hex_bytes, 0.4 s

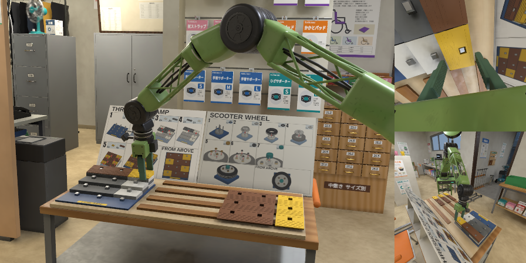R -169 413 1351, 5 98 20, 23 -21 95, 62. Base. Camera 478, 1 19 98, 100 -3 0

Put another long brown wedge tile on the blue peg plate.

73685B6248008008005CA800800800
